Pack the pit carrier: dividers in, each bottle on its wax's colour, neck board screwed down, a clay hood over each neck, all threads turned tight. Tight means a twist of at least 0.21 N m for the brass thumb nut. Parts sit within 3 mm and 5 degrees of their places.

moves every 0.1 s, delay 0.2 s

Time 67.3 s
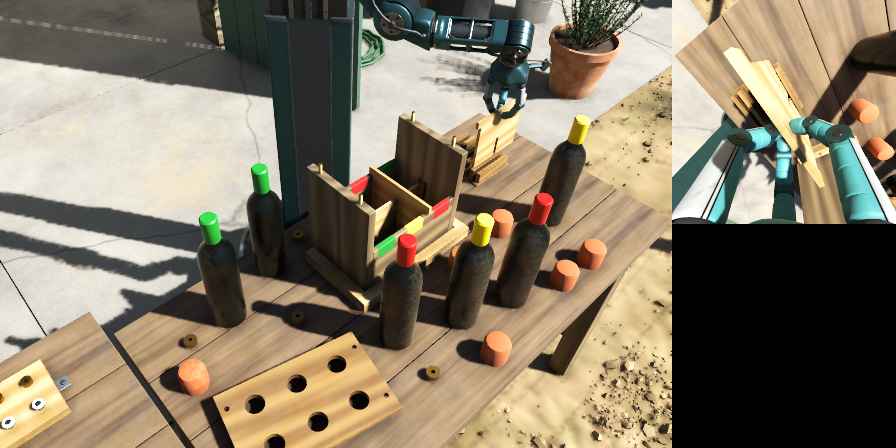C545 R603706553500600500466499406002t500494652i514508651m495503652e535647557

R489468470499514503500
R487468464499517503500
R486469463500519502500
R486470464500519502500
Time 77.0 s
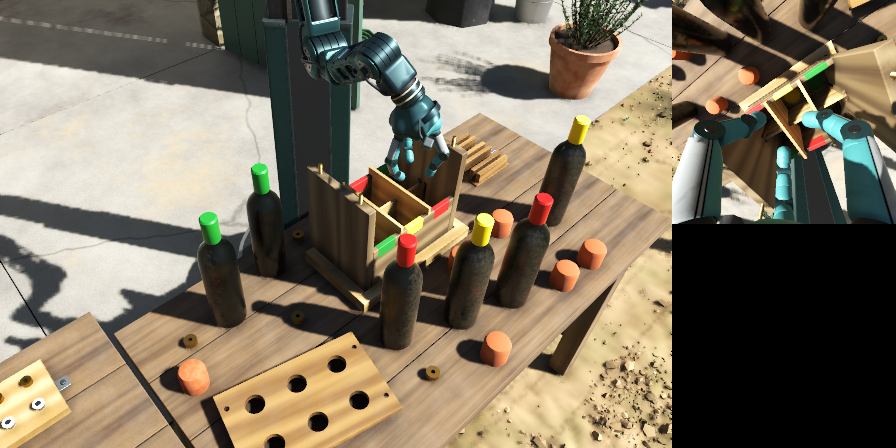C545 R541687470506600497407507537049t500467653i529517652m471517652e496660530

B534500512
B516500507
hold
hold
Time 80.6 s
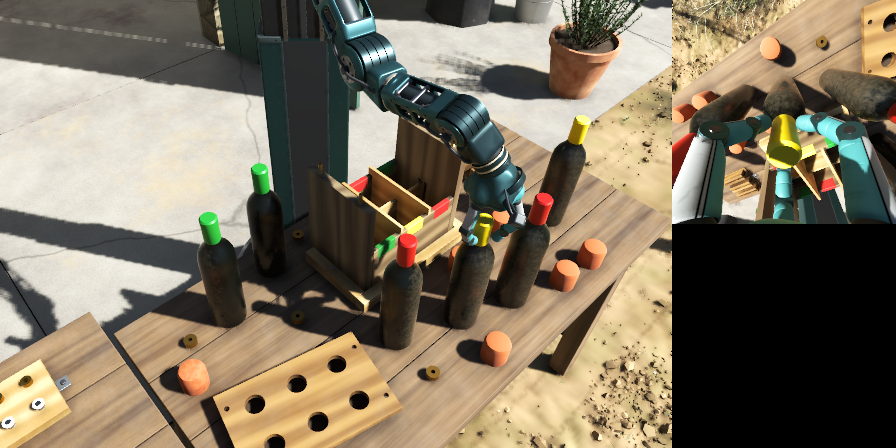C545 R568691434500600500405500532034t500474651i522513650m478513651e516640495

Rt500501502i500500502m501499502
Ri498499501
Rt500504500i496498500m505497500
Rt500505500i496498500m505497500
Rt500505500i496497500m501500500
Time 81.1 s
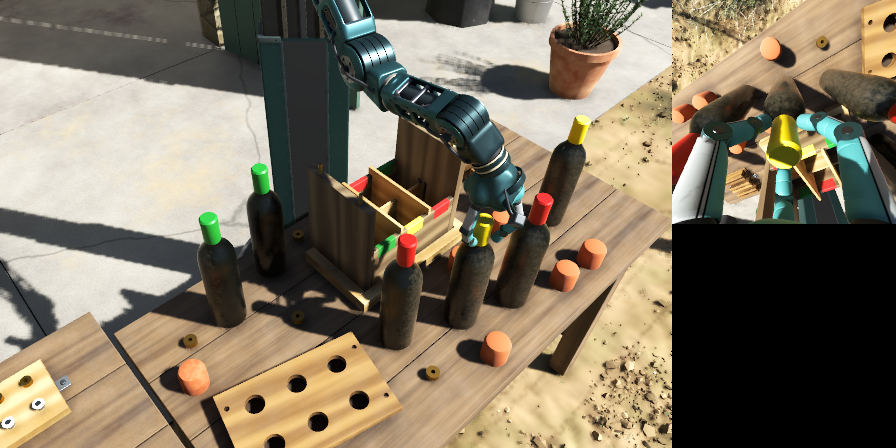C545 R568691434500600500405500532033t500475653i522513652m479512653e515640495

Rt500505500i496497500m500500499
Rt500505498i493496497m509495496
Rt500514493i483490490m521488489
Rt500518490i477487486m526485485
R500499500
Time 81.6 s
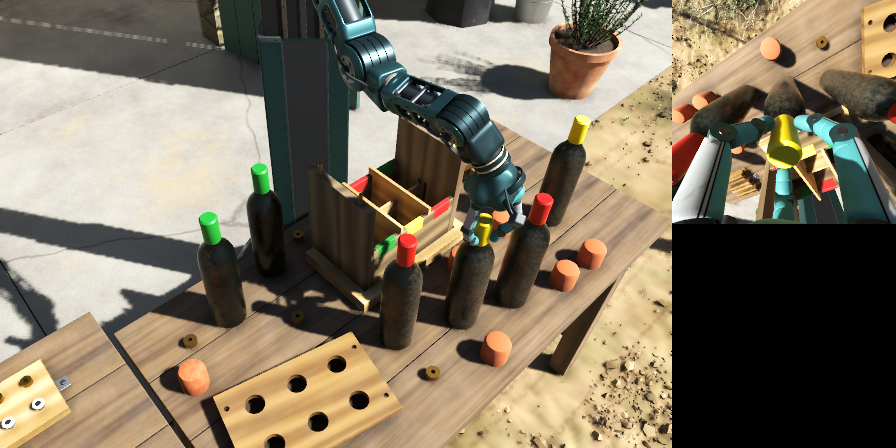C545 R568691434500600500405500532027t500479653i519511652m480511653e515640495

R500494500m524486486
R499488500
R500481499t500518491i477487486m526485485
R500474499t500520489i474486483m528484482
R500464501t500523487i471484480m531482479
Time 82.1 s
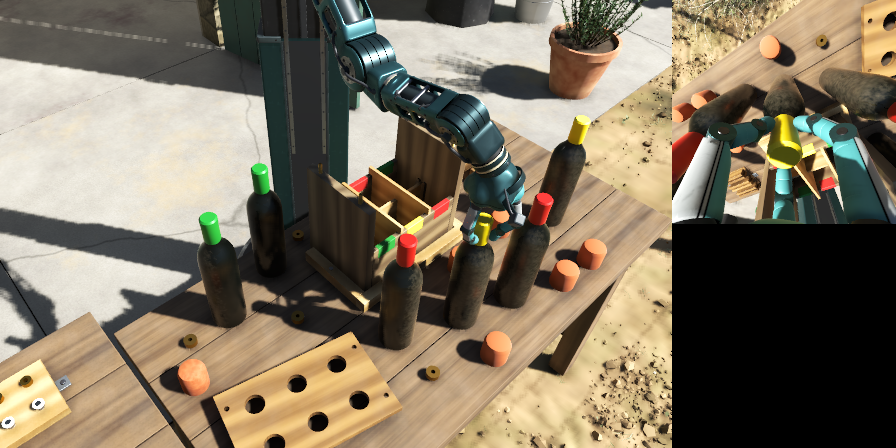C545 R568690434500600500405500532026t500479652i519511652m481511652e515640495

R500462502t500524487i470483479m532481478
R500468501i470483479
R499479501i470483479
R499487500
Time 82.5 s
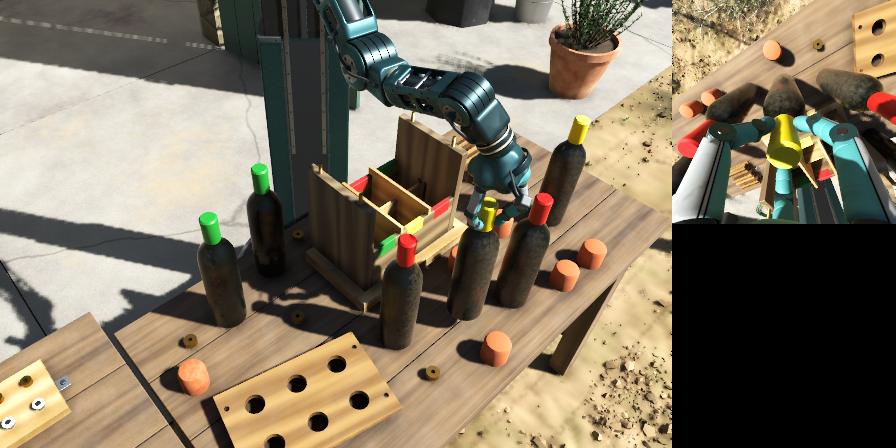C545 R568678434500600500405500532025t500480652i518511652m481511653e517638493

hold
hold
hold
hold
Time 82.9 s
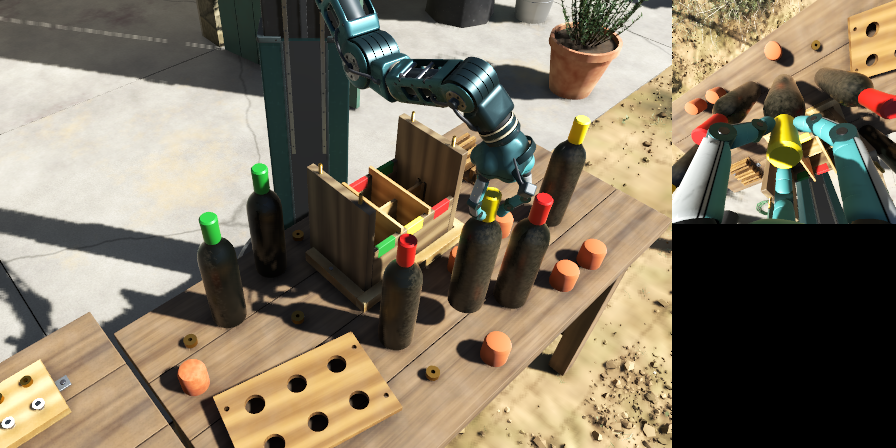C545 R568675433500600500405500532025t500480652i518511652m481511653e517637493

hold
R499495502
R499495503
hold
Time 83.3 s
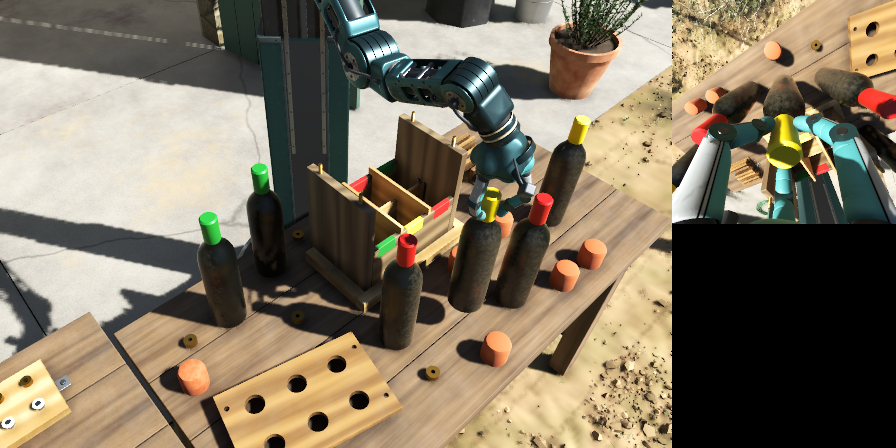C545 R568675433500600500405500532025t500480652i518511652m481511653e517637493

R499495502
hold
hold
R499491501
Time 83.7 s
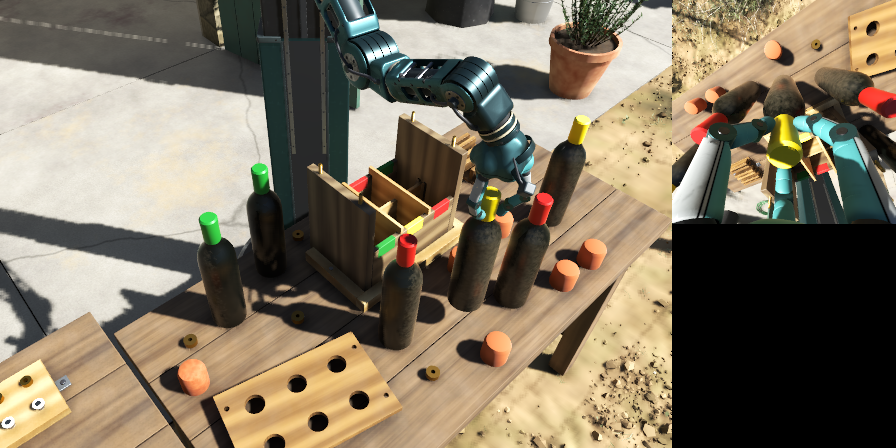C545 R568675434500600500405500532025t500480652i518511652m481511653e517638493

R499486502500501500500
R498476504
R496468507500502500500
R492459510499503500500
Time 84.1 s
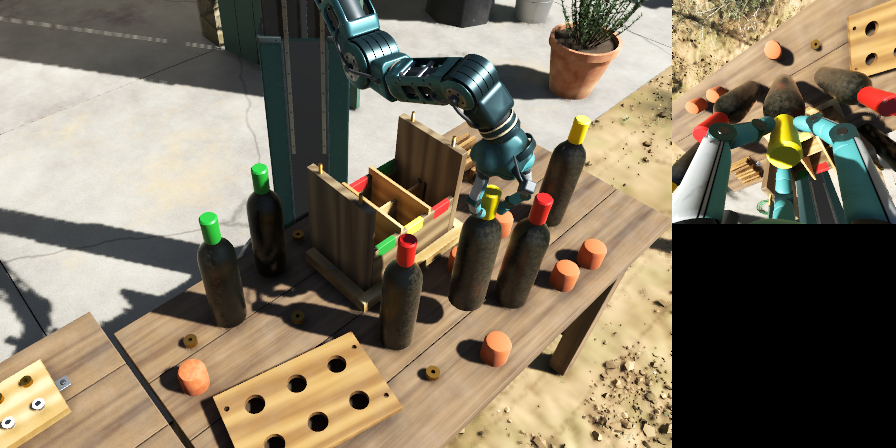C545 R568673434500600500406500533025t500480652i518511652m481511653e517637492

R488455511500504500500i470484479
R485453508500505500500i470484479
R482455504500507500500i470484479
R481460499500507500500i470484479
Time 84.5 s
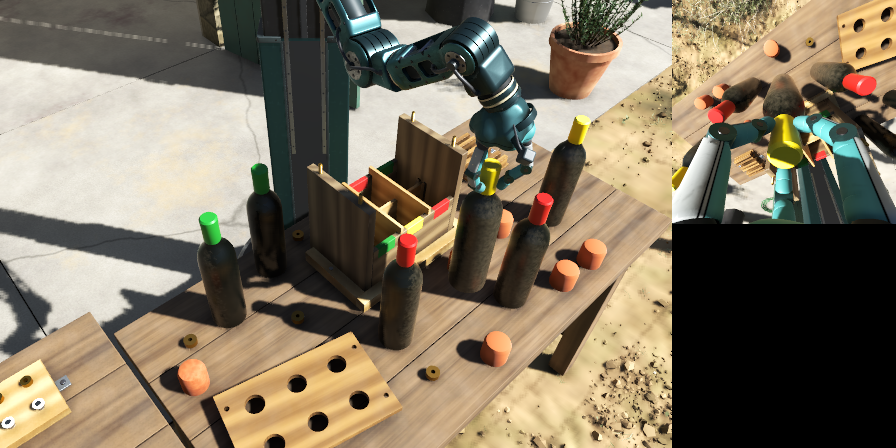C545 R564657437500600500407500537025t500480652i518511652m481511653e518635491

R483466494500506500500i470484479
R486473491500505500500i470484479
R489479491500504500500i469484479
R493487495i470484479
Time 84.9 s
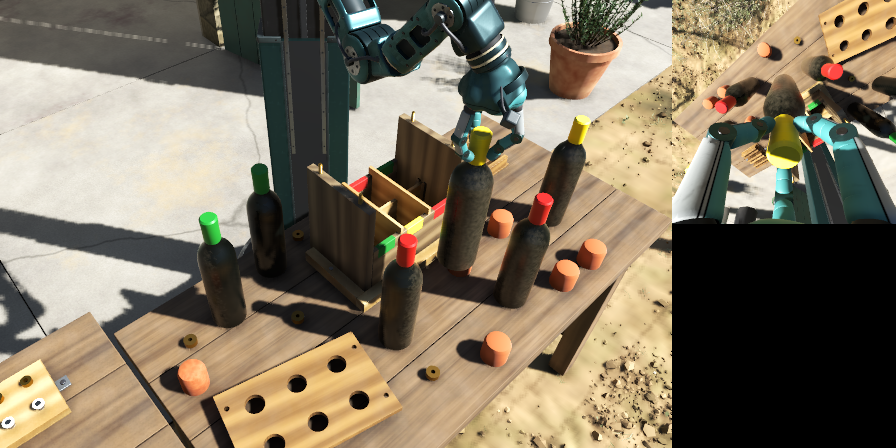C545 R558643436500600500411500546025t500480652i518511652m481511653e517630486

R498492499i469484479
Ri469484479
Ri469484479
Ri469484479
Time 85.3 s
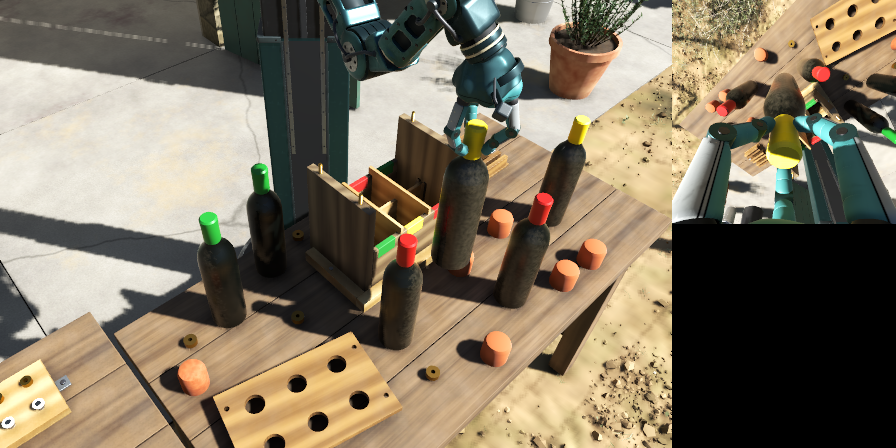C545 R555640434500600500412500548025t500480652i518511652m481511653e517628484

Ri469484479 B494500498
Ri469484479 B484500494
Ri469484479 B472500488
Ri469484479 B461501483
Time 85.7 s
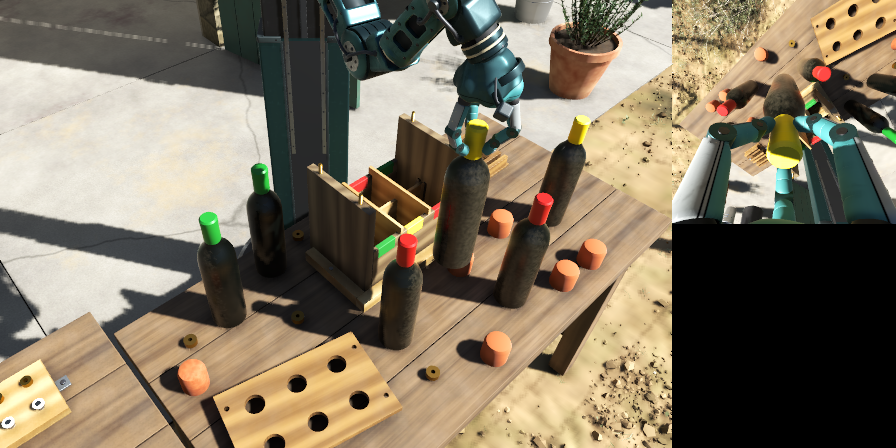C545 R555641434500600500412500548025t500480652i518511652m481511653e516628487

Ri469485479 B451501479
R497493507i469485479 B443501478
R498494504i469485479 B438501477
Ri469485479 B435502474
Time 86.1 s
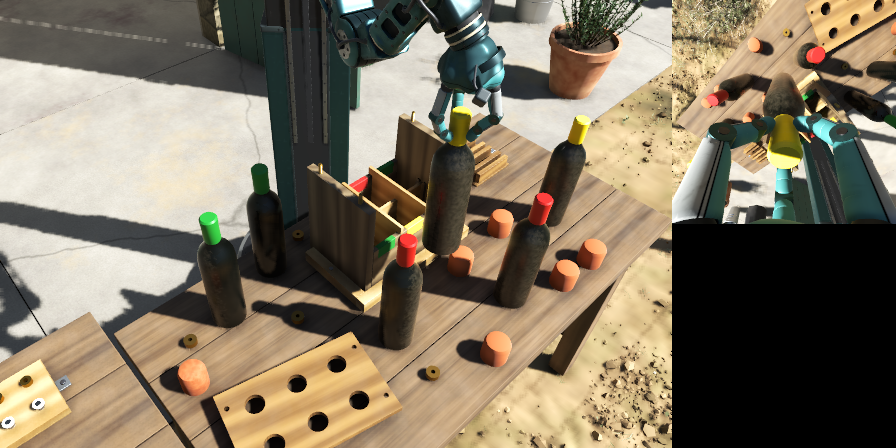C545 R549640449500600500415500552025t500480652i518511652m481511653e512628505

Ri469485479 B433502473
Ri469485479 B433502475
Ri469485479 B435502477
Ri469485479 B440501478
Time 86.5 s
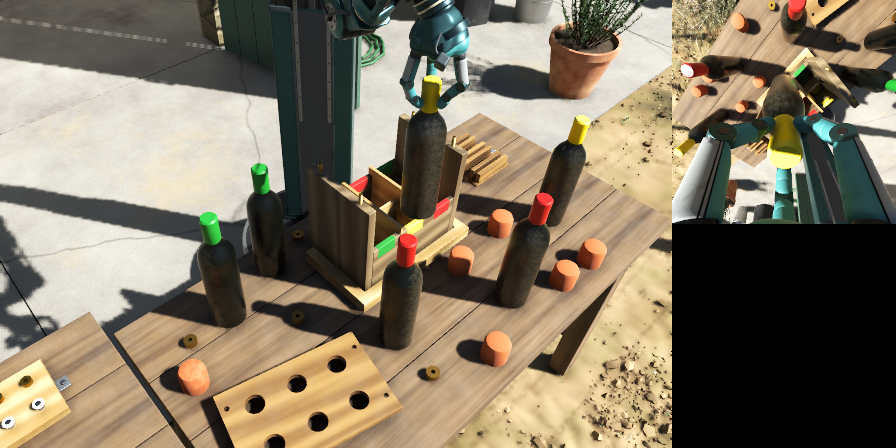C545 R540640472500600500419500559025t500480652i518511652m481511653e508628531

Ri469485479 B447501481
Ri469485479 B456501484
Ri469485479 B466501486
Ri469485479 B478501492
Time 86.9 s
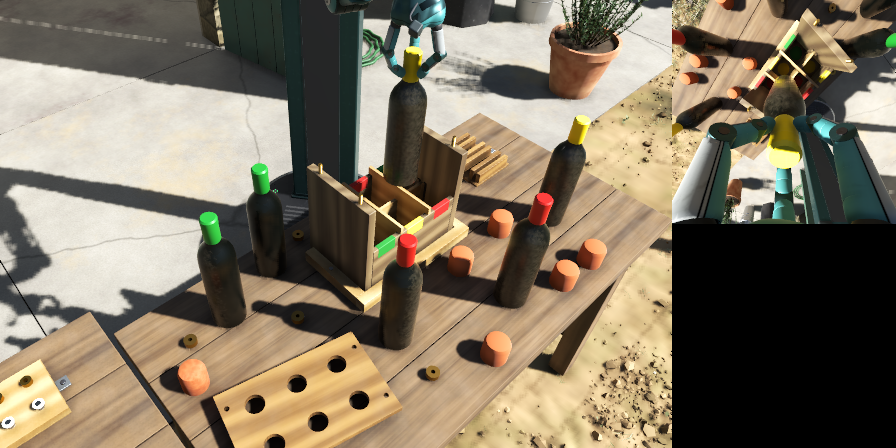C545 R535640494500600500423500564025t500480652i518511652m481511653e506628552

R499497498i469485479 B489500496
Ri469485479
Ri469485479
Ri469485479
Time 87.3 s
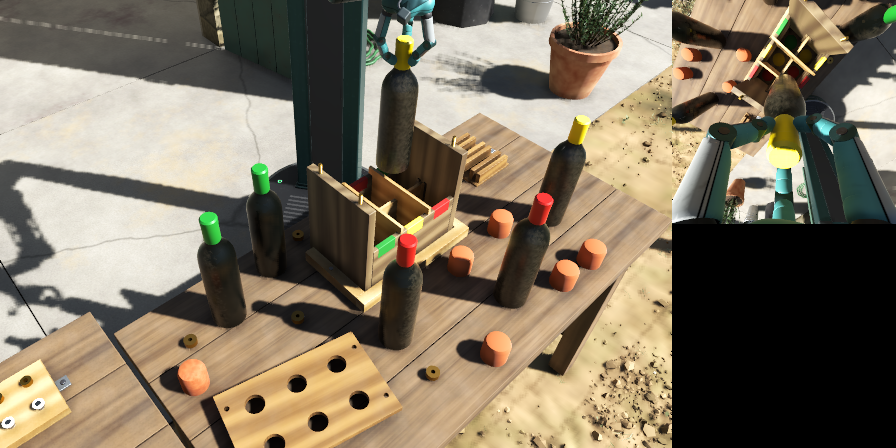C545 R533640501500600500424500565025t500480652i518511652m481511653e506628558

Ri469485479
Ri469485479
Ri469485479
Ri469485479
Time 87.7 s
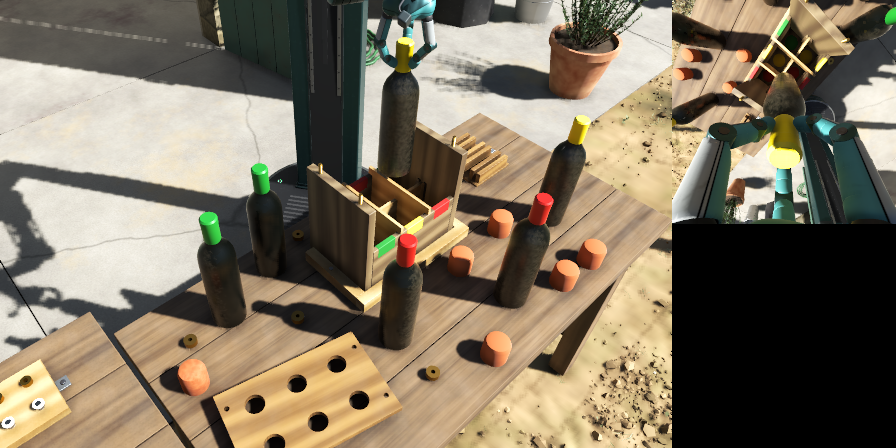C545 R533640500500600500424500565025t500480652i518511652m481511653e506628558

Ri469485479
Ri469485479
Ri469485479
R499495502i469485479
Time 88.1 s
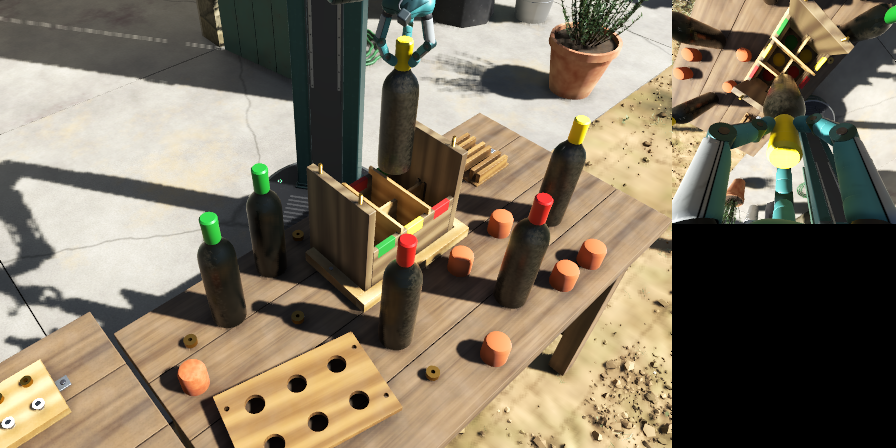C545 R533640500500600500424500565025t500480652i518511652m481511653e506628558

R496496501500501500500i469485479
R492497497500502500500i469485479
R487498492500505500500i469485479
R481499488499507500500i469485479m532482478
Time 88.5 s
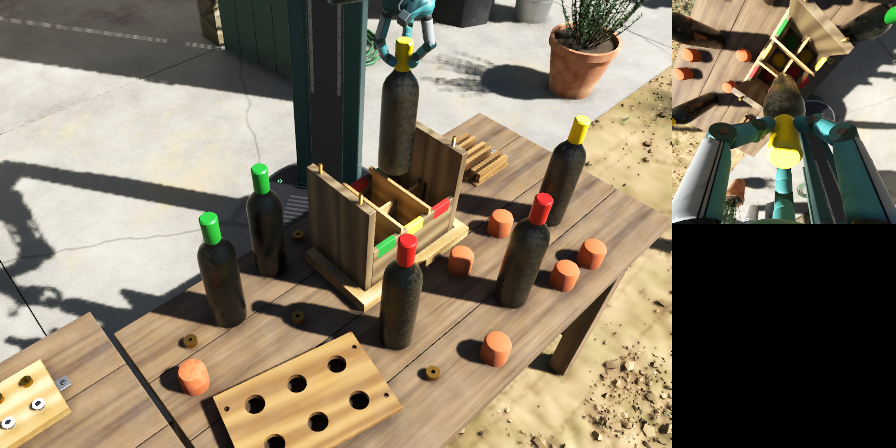C545 R532641500500600500425500566025t500480652i518511652m481511653e505628558

R475499484499510500500i469485479
R471499481499513500500i469485479
R467498480500515500500i469486479
R466499481500515500500i469486479
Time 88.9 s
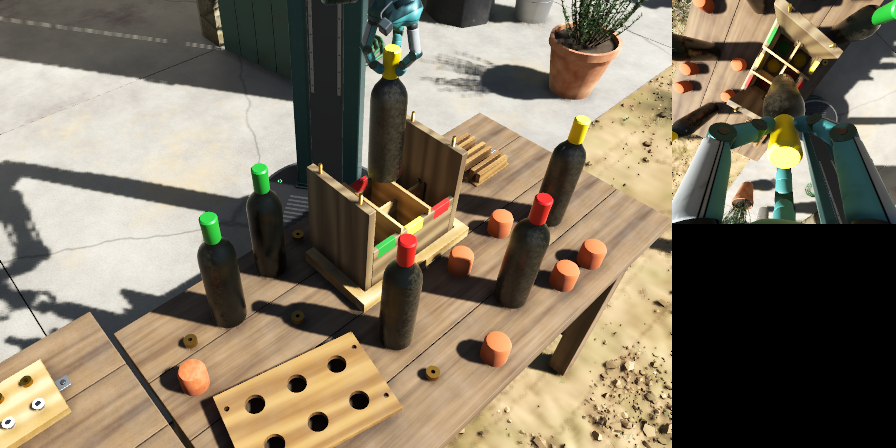C545 R524642493500600500433500575025t500480652i518511652m481511653e500627556

R470500483499513500500i469486479
R475502487499511500500i469486479
R481502491499508501500i469486479
R488501495499505501500i469486479
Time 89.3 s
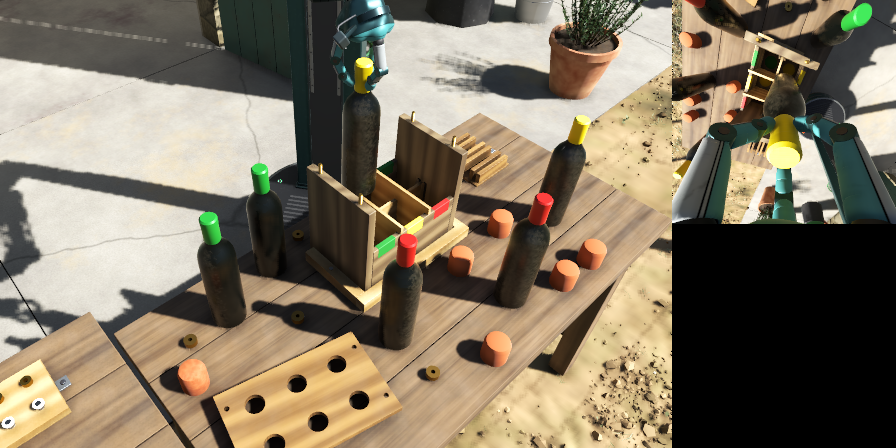C545 R511644485500600500450500587025t500480652i518511652m481511653e494625554

R494498499499503500500i469486479
Ri469486479
Ri468486479
Ri468486479
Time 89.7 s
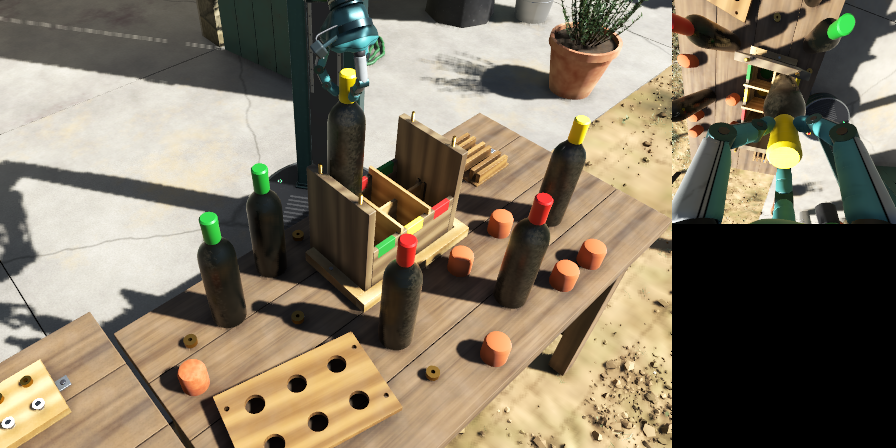C545 R506646482500600500456500590025t500480652i518511652m481511653e493625554

Ri468486479
Ri468486479
Ri468486479
R500494502t499523487i468486479
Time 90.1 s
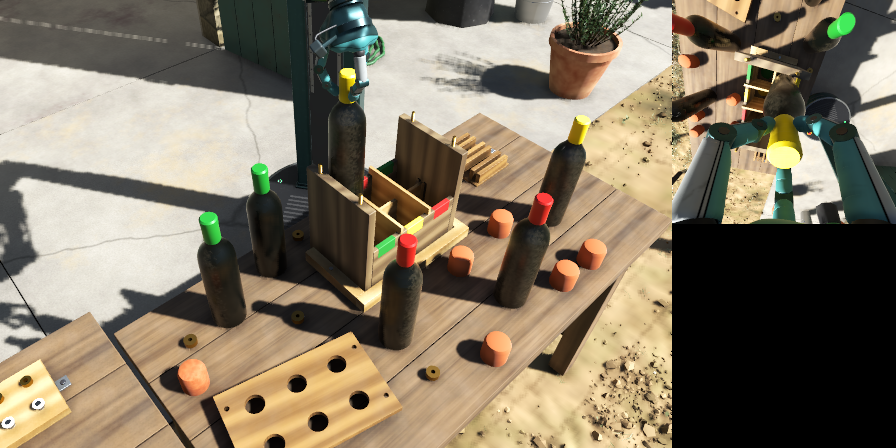C545 R506646482500600500456500590025t500480652i518511652m481511653e493625554

Rt499523487i468486479
Rt499523487i468486479
Rt499523487i468486479
R500495502500500500500t499523487i468486479
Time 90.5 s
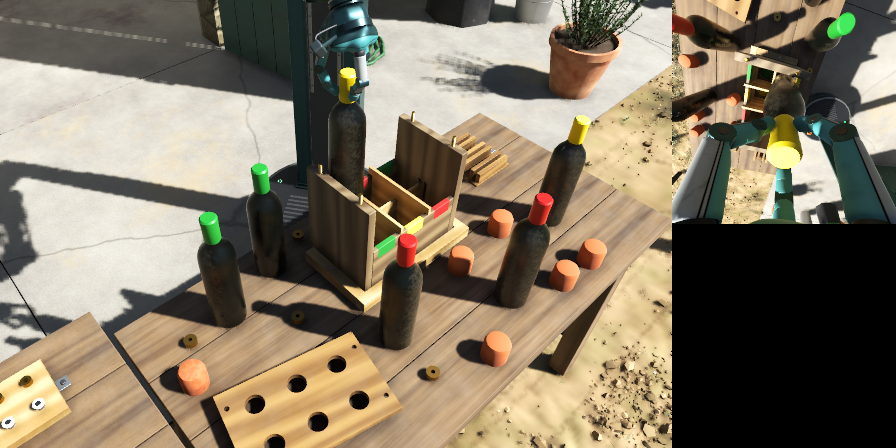C545 R506646482500600500456500590025t500480652i518511652m481511653e493625554

Rt499523487i468486479
Rt499523487i468486479
Rt499523487i468486479
Rt499523487i468486479
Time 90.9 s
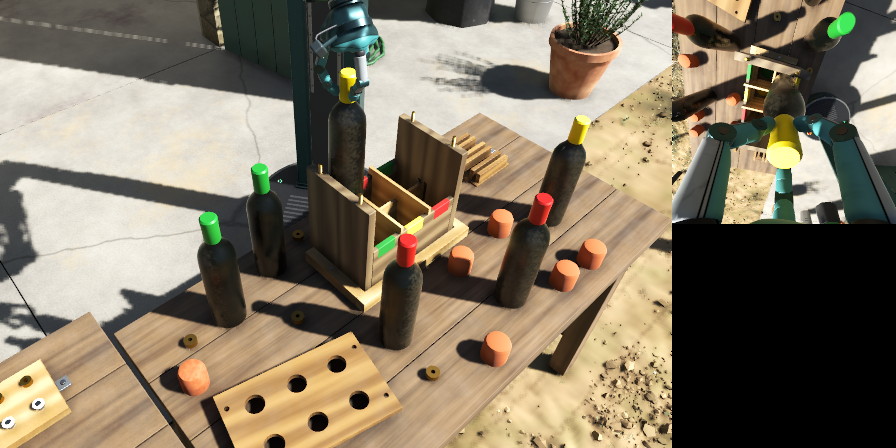C545 R506646482500600500456500590025t500480652i518511652m481511653e493625554

Rt499523487i468486479
Rt499523487i468486479
Rt499523487i468486479
R498496501t499523487i468486479
R497499500500500500500t499523487i468486479
R496501500501500500500t499523487i468486479
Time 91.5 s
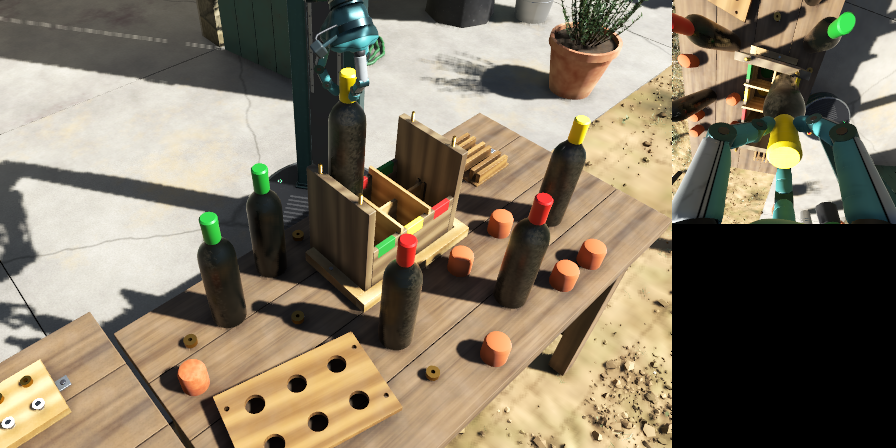C545 R506646482500600500456500590025t500480652i518511652m481511653e493625554

R496502499t499523487i468486479
R497502499t499523487i468486479
R498502500500500499500t499523487i468486479
R499505501t499523487i468486479
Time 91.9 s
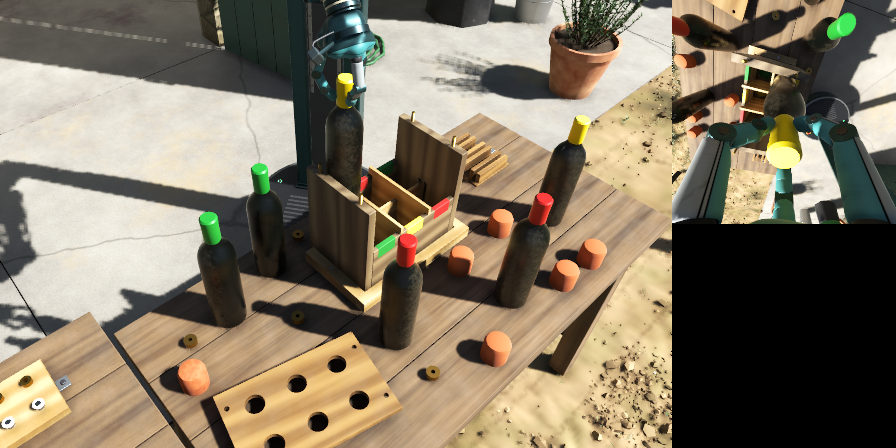C545 R505649481500600501456499590025t500480652i518511652m481511653e492625554

R499508501i468486479
R499510502i468486479
R499510502i468486479
R499507503i468487479
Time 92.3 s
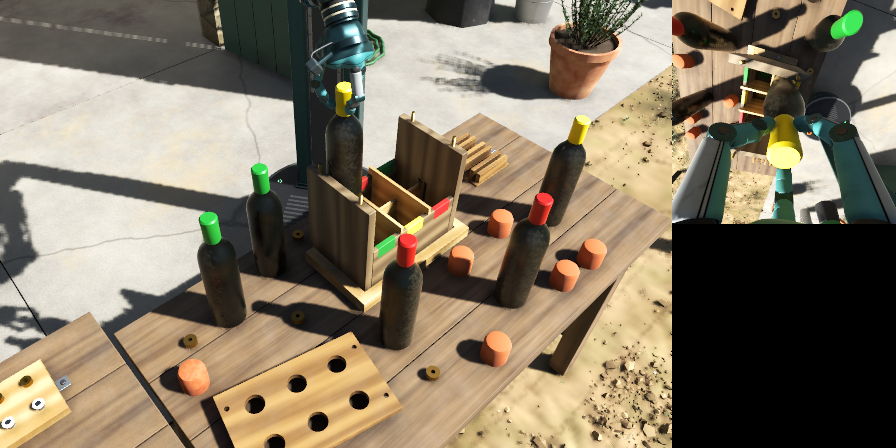C545 R505654481501600502456499590025t500480652i518511652m481511653e491627555

R498504505i468487479
R498503504i468487479
R498505503i468487479
R500515501i468487479
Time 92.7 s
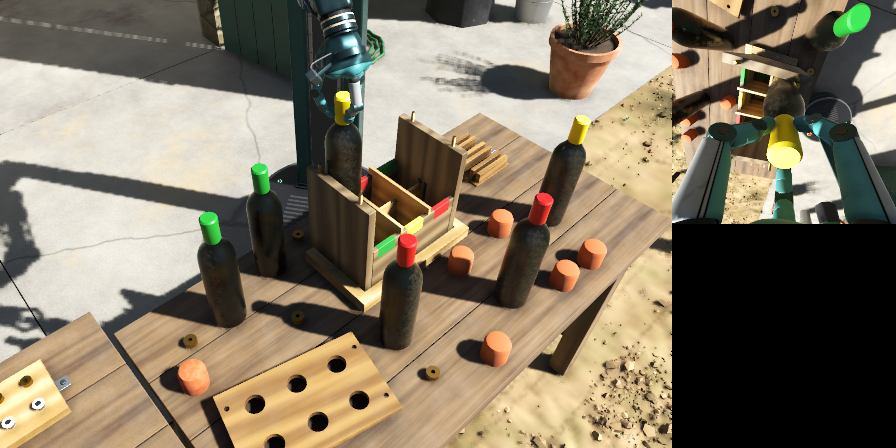C545 R504659482501600501456499590025t500480652i518511652m481511653e491630557

R502528500500500501500t499523487i468487478
R503538499t499523487i468487479m532481477
R503541499i468487479
R502535499t499523487i468487479
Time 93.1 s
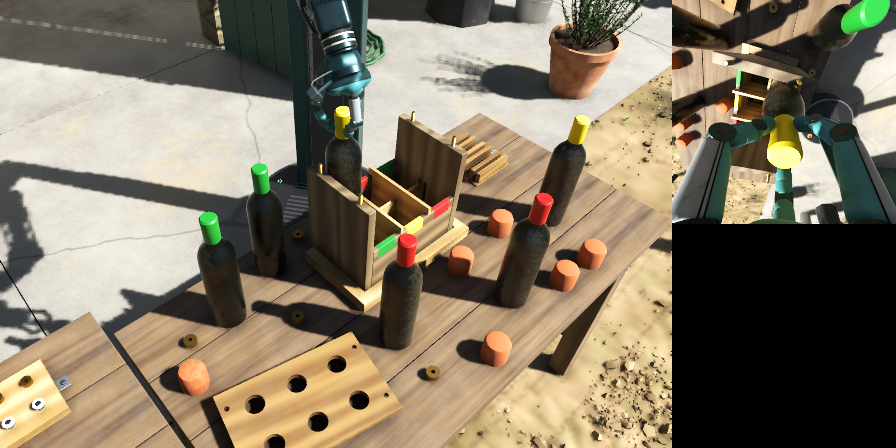C545 R505671481500600502456498590025t500480652i518511652m481511653e491634559

R502525500i468487479
R501513500t499523487i468487478
R501506502500500500500t499523487i468487479
R500501502t499523487i468487479
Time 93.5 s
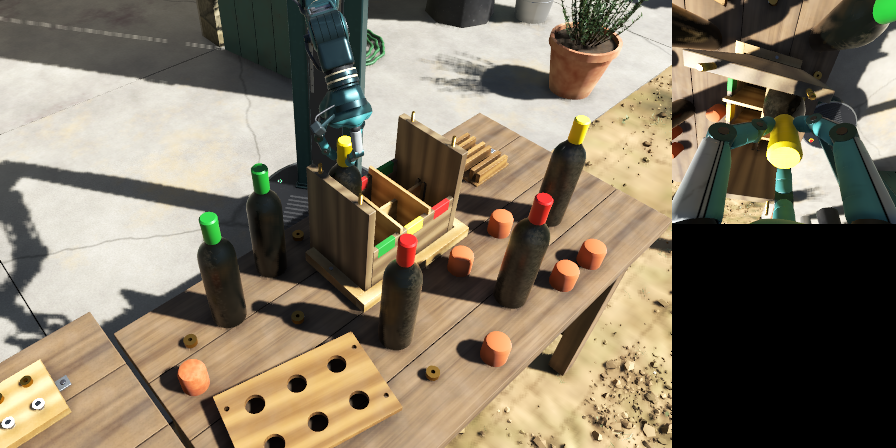C545 R505685481500600502456498590025t500480652i518511652m481511653e491636561

R500497501t499523487i468487479
Rt499523488i468487479
Rt499523488i468487479
Rt499523487i468487479
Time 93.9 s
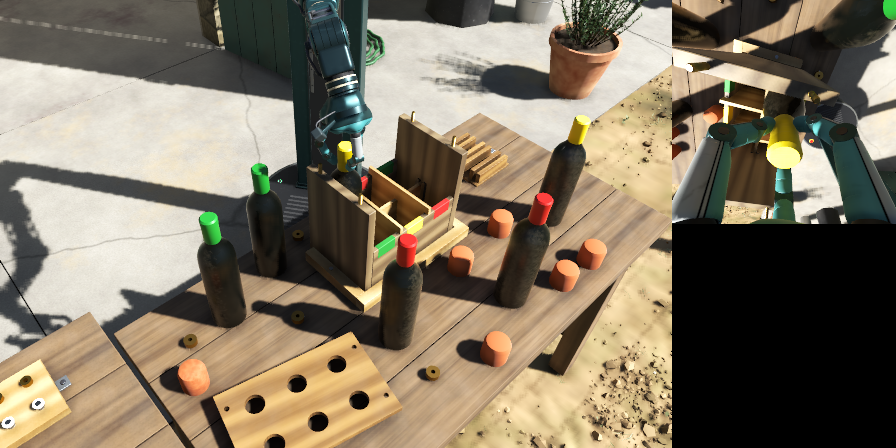C545 R506687481500600502456498590025t500480652i518511652m481511653e491636561

Rt499523487i468487479
Rt499523487i468487479m533481477
R500495502t499523488i468487479
R500496502t499523488i468487479
R500498502t499523488i468487479
R500502502t499515493i478491488m523487487
Rt500504499i494498498m506497498
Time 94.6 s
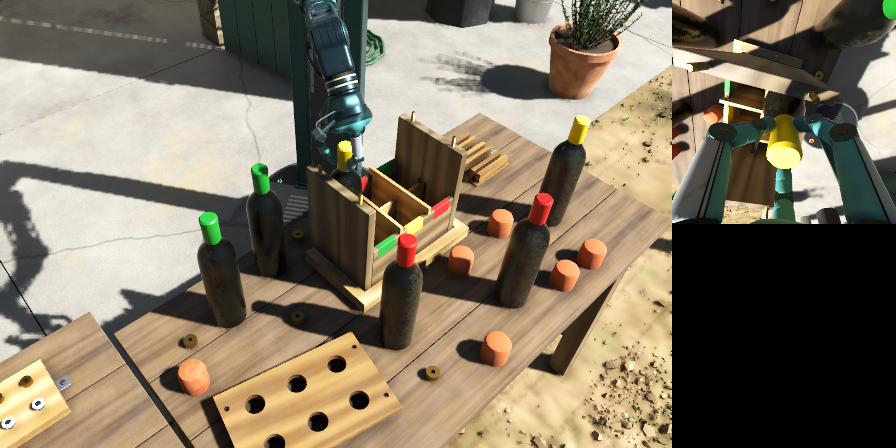C545 R506687481500600502456498590025t500480652i518511652m481511653e491637561

Rt500499500i501500500m499500500
Rt500499500i501501500m499501500
Rt500498499i501501499m499501499
Rt500498499i501500499m498501499
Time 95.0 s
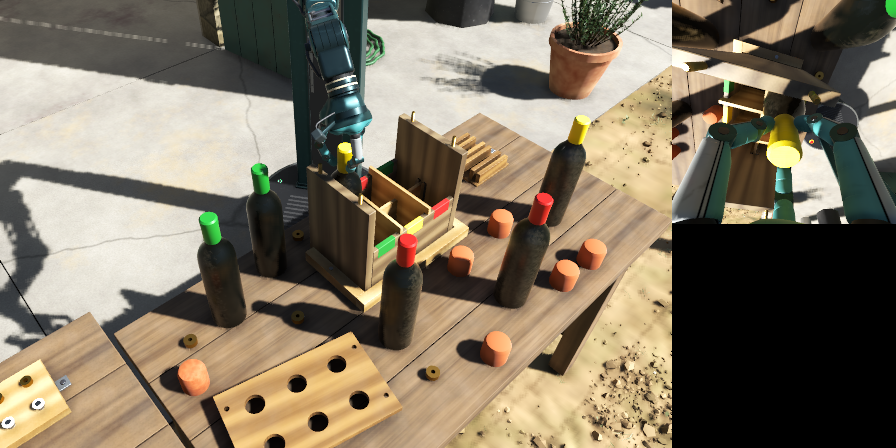C545 R505687481500600502456498590029t500478653i520512653m480512654e491637561

Rt500493500i504502499m494503500
Rt500492500i507504499m493504500
Rt500493501i507504500
Ri504502500
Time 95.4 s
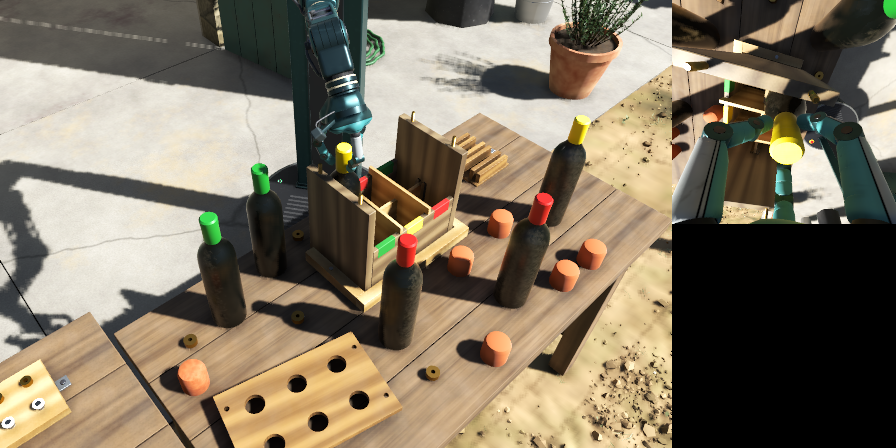C545 R506687481500600502456498590037t500474652i524514652m476514653e491637561

hold
Rt500499500i499499500
hold
hold
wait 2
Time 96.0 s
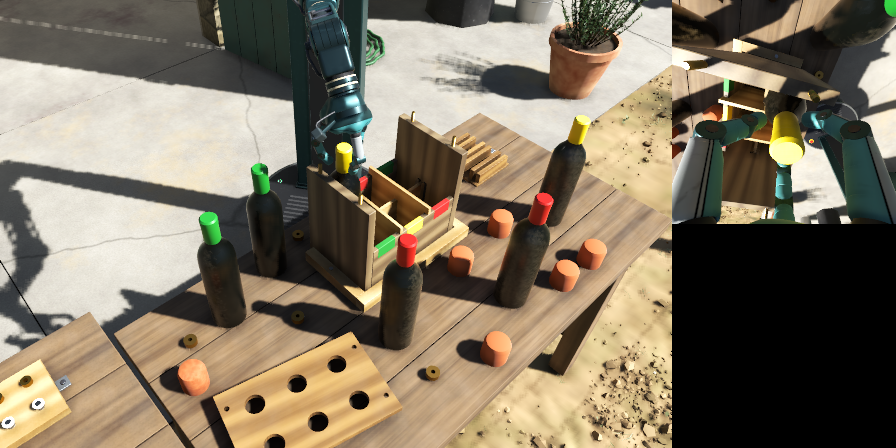C545 R506687481500600502456498590047t500468652i528516652m472516653e491637561

hold
hold
R500500499
R500501498
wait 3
R498489500
R497479500
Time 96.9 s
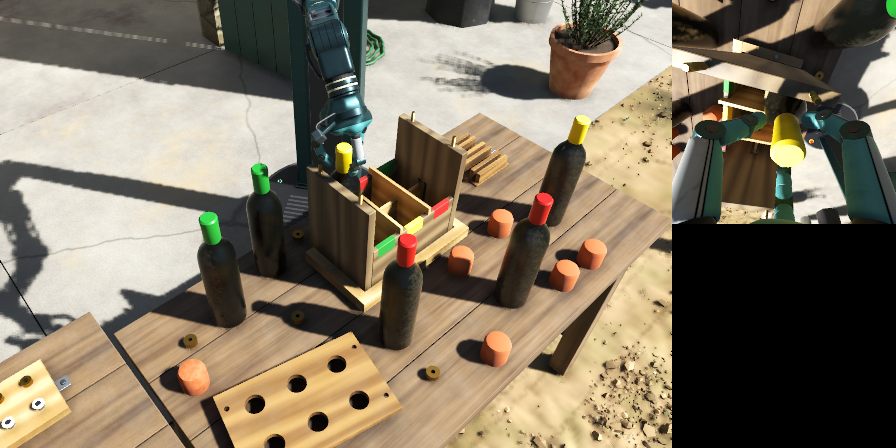C545 R506688481500600502456498590047t500468652i528516652m472516653e491636561

R497469500
R498466501t500499500i501501500m499501500
R495471501500501501500
R488482502501502501500
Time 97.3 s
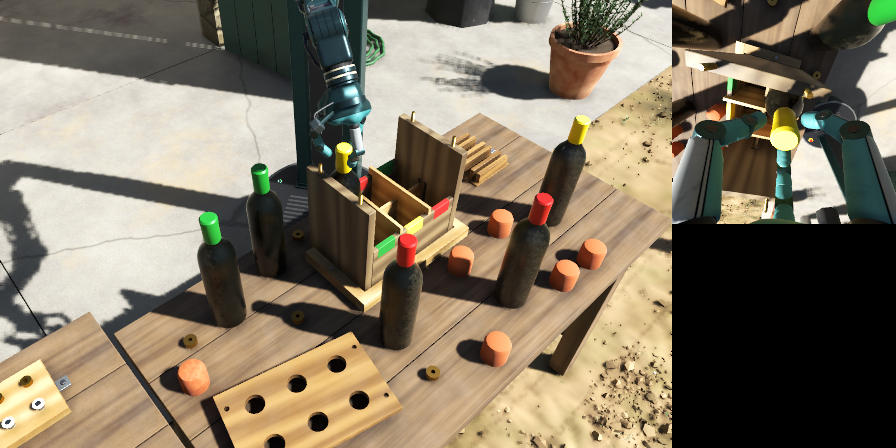C545 R505678481500600502456499590047t500468652i528516652m472516653e491635560

R474490503502505502500
R460496504503508503500
R451500506503510504500
R447502508504510504500
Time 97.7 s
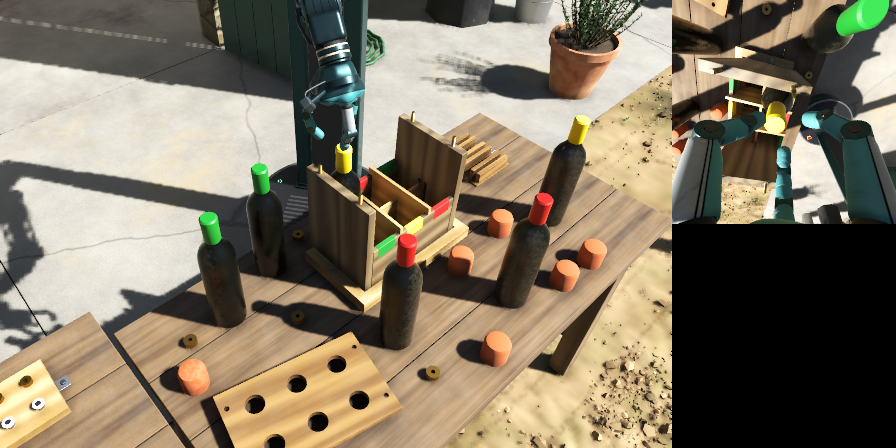C545 R497671482498600503461496592050t500467653i529517652m471517653e487634559

R449502508504509505500
R453501507503507506500
R464500505502504505500
R476499503501502504500
